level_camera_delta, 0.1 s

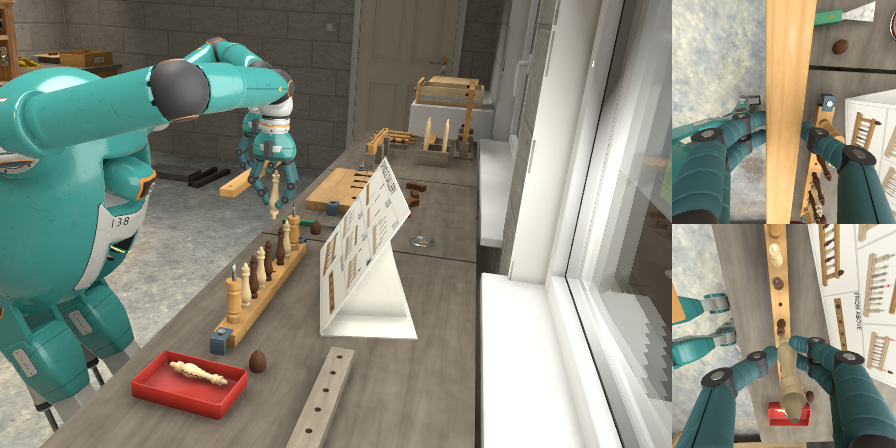R -112 379 1164, 0 100 -1, 97 0 -24, 11, tips 0 -14 144, 12 13 145, -12 15 146. L -175 387 1440, 1 100 1, 97 -1 -23, 30, tips 0 23 145, 12 -24 146, -12 -24 146. Base. Camera 594, 2 35 94, 100 -6 0

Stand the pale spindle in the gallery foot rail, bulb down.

R500527532501499500489t500521489i500484494m500480491 L500500500500500500485t500474489i500522492m500523491 B500500500
